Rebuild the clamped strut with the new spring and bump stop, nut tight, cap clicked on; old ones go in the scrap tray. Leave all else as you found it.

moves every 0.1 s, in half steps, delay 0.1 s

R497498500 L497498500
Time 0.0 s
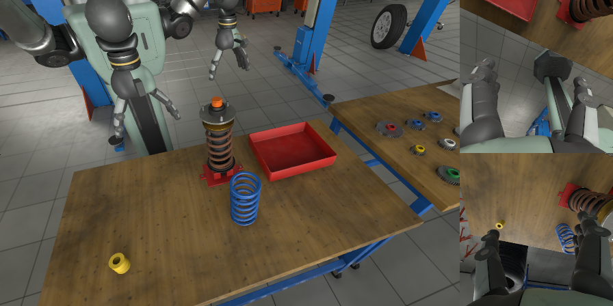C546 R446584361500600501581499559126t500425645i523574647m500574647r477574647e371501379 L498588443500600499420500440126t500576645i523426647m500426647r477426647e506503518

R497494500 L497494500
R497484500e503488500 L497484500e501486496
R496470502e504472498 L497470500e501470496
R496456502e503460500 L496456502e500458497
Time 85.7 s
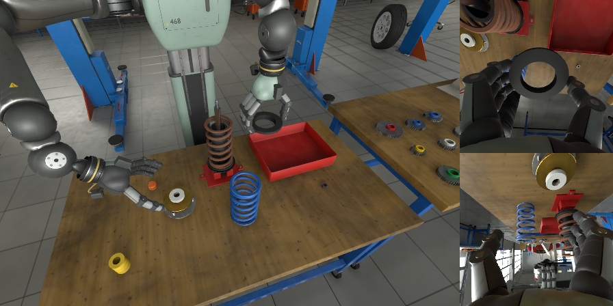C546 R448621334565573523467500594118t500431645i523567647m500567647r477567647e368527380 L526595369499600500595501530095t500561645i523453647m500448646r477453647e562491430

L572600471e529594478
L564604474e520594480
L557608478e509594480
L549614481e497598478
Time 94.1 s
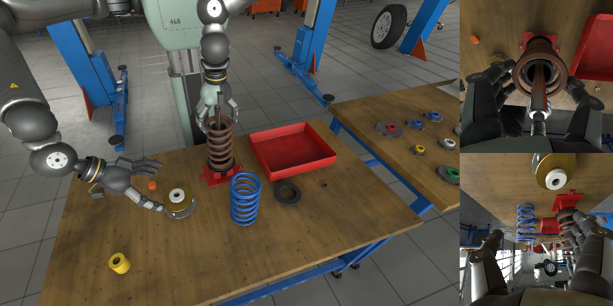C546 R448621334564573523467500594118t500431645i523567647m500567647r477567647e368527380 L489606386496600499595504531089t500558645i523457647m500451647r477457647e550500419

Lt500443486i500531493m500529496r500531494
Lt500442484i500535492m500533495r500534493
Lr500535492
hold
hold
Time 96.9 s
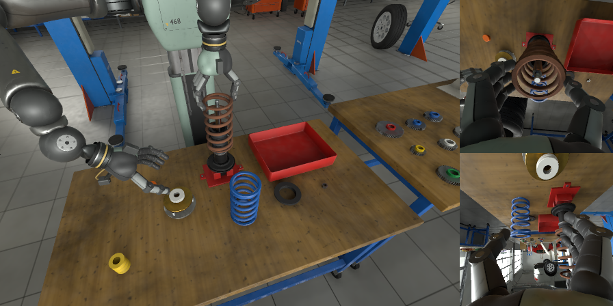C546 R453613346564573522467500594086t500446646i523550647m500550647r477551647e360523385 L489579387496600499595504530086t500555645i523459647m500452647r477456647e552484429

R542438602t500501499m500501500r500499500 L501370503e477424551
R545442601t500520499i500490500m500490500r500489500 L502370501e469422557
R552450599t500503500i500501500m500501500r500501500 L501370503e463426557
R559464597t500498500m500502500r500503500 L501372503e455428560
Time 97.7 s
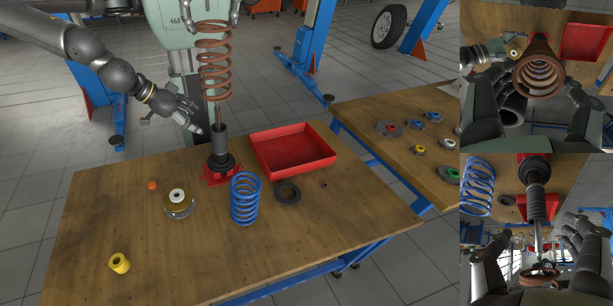C546 R473599382564573522467500594086t500448645i523551647m500551647r477551647e358519386 L489532388496600499595504530086t500555645i523459647m500452647r477456647e540458450

R514512507 L576492531e547494542
L594514540e571508540
L605534546e581518542
L603544543e582526538
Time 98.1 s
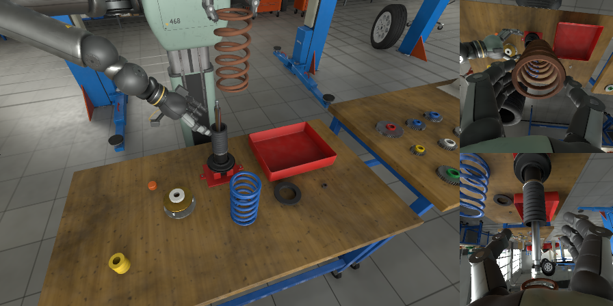C546 R477602384565573523467500594087t500447645i523551647m500551647r477551647e362521384 L507531394496600499595504530086t500555645i523459647m500452647r477456647e554458462

L598556541
L592566539
L581576535
L571586532
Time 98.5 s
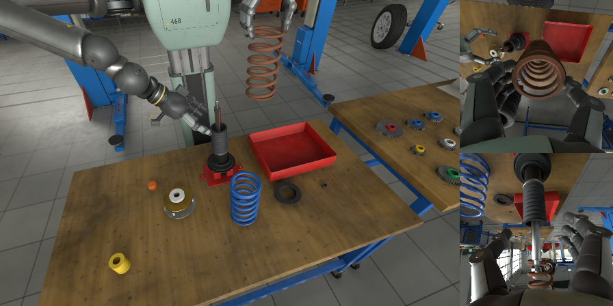C546 R478602384565573523467500594087t500447645i523551647m500551647r477551647e362521384 L525543401496600499595504530086t500555645i523459647m500452647r477456647e568464468

L562594529e556550509
L553600525e548550502
L541604521e549566488
L533608516
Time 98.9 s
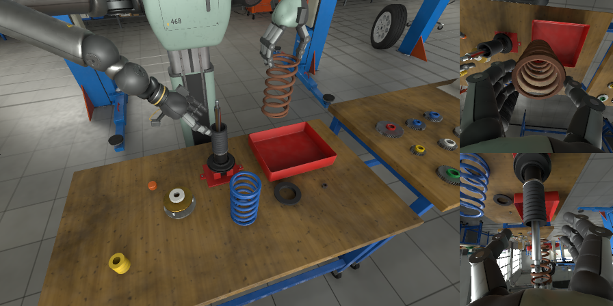C546 R478602384564573523467500594087t500447645i523551647m500551647r477551647e362521384 L540565407496600499595504530086t500555645i523459647m500452647r477456647e582476470

L525612513e544582473
L517610511e538584471
L512614508e529588466
L506614506e523588466
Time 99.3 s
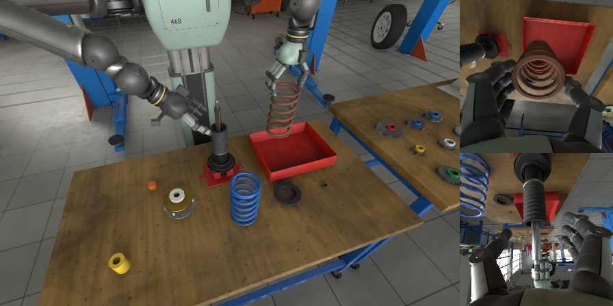C546 R478602384564573523467500594087t500447645i523551647m500551647r477551647e362521384 L546591409496600499595504531086t500555645i523459647m500452647r477456647e591493465

L501606504
L499594504e509574474
L497570501
L497544501e504544489
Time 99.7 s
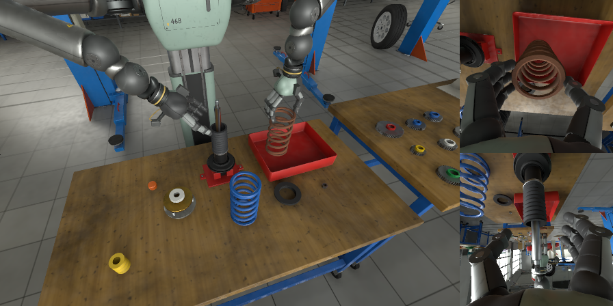C546 R478602384564573523467500594087t500447645i523551647m500551647r477551647e362521384 L547618410496600499595504531086t500555645i523459647m500452647r477456647e595514458

L497524501e501534492
L497512503e501524496
L497500501e501510498
Le499504497
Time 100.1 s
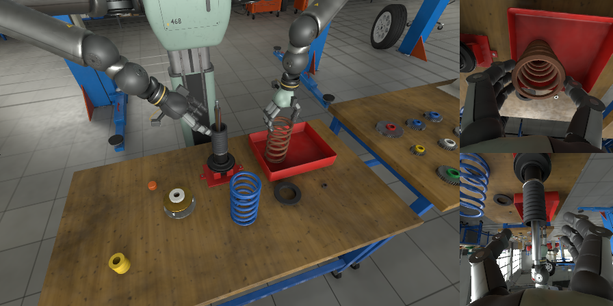C546 R478602384564573523467500594087t500447645i523551647m500551647r477551647e362521384 L547624409496600499595504531086t500555645i523459647m500452647r477456647e596519457

L499498502
hold
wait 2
R505506504t500505500i500497500m500497500r500497500 L501502503500502500500t500469498i500517498m500517499r500519498
R515514505t500509500i500493500m500494500r500494500 Lt500501500i500501500m500500501r500501500
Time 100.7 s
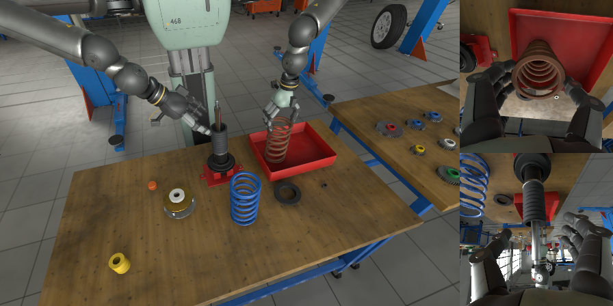C546 R478602384565573523467500594087t500447645i523551647m500551647r477551647e362521384 L547624410496600499595504531086t500555645i523459647m500452647r477456647e596520457

R529528508t500511500i500490500m500490500r500491500 Li500499500m500499500r500499500
R539540510t500509500i500489500m500489500r500489500
R542544513i500489500m500489500r500488500e549520475 Lt500500501i500501500m500501500
R538542513t500505500i500489500m500489500r500488500 L502500501t500501500i500501500m500501500r500501500
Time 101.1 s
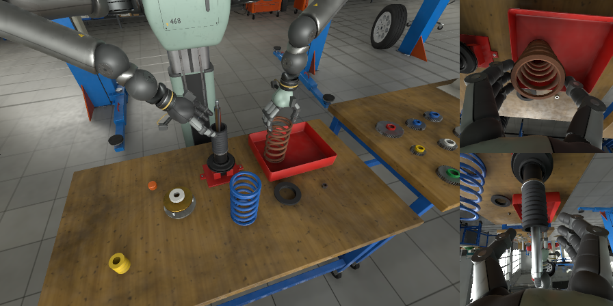C546 R484610386564573523467500594066t500457645i523541647m500541647r477541647e371525379 L547624409496600499595504530091t500557644i523456647m500449647r477453647e596520457

R526530511t500505500i500488500m500488500r500488500 Lt500504500i500497500m500497500r500496500
R514516507t500508500i500488500m500488500r500489500 L501498503t500506500i500489500m500492500r500489500
R507506505t500506500i500488500m500496500r500489500 Lt500507500i500482499m500487500r500484500
Rt500501499i500500499m500498499r500500499 L499496504t500507500i500482499m500488500
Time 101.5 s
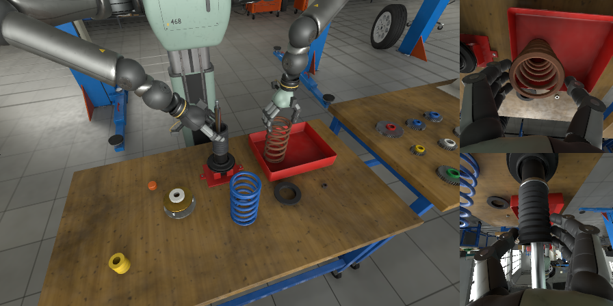C546 R489615387564573523467500594053t500461645i523529647m500531647r477529647e375528377 L547624409496600499595504530098t500560645i523450647m500445647r477449647e596520457

Rt500505499i500500499m500496499r500500499 L499486504t500503500i500491499m500494499
Rt500510498i500498499m500494499r500498499 L499476502501502498500i500498500m500500499r500498500
Rt500512498i500495499m500493499r500496499 L499470502501500496500t500499500i500502500m500502500
L499472502501500496500e491478490
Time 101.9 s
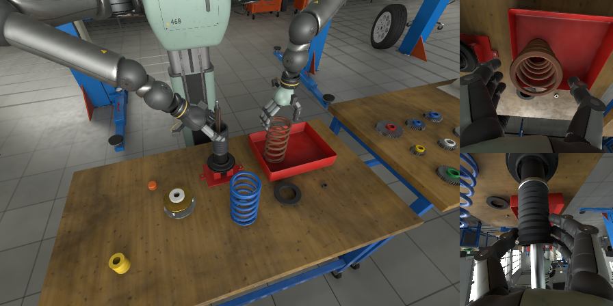C546 R490615388564573523467500594052t500462645i523528646m500531647r477527646e375528377 L547621409497600499596503529112t500565645i523436646m500436646r477437647e596518457

Rt500511498i500494499m500491498r500495499 L497482501501500496500m500501500
L497492501501500496500
hold
hold
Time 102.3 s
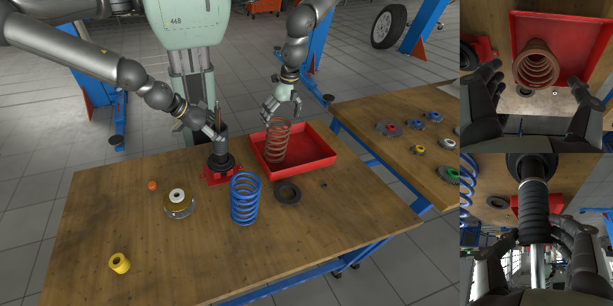C546 R490615387564573523467500594051t500463645i523528646m500531647r477527646e375528377 L547618409500600500596500530110t500565644i523437646m500437647r477436647e595515456

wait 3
R499500502
R497500501 L497500501
hold
hold
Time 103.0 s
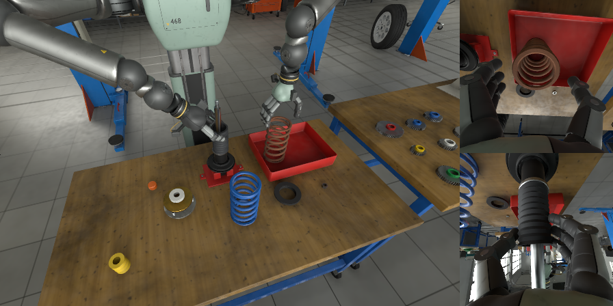C546 R489615387564573523467500594051t500463645i523528646m500531647r477527646e375528377 L547618409500600500596500530110t500565644i523437646m500437646r477436647e595515456

hold
R499486502 L497486501496508499500t500497500i500504500m500504500r500503500
R499468502 L492472499492518497500t500493500i500508500m500507500r500506500
R499436502 L474460489486538497500t500490500i500510500m500510500r500509500
R499408502 L455456477477558498500t500490500i500511500m500511500r500511500
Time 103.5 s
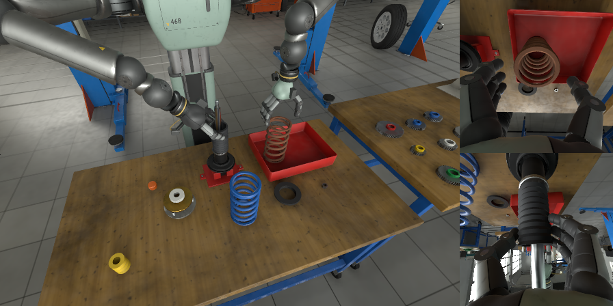C546 R489611387564573523467499594051t500463645i523528646m500531647r477527646e373525378 L546615409501600496598500520101t500561645i523443646m500442646r477441647e594513457

R499388502e483438513 L443462469470572502500t500492500i500511500m500511500r500511500
R499374502e483432517 L438472465468580506500t500494500i500506500m500506500r500511500
R501368503e486434521 L437480463468586512500t500494500i500506500m500505500r500505500
R501370503e488440521 L438488465469586516500t500493500m500504500r500504500
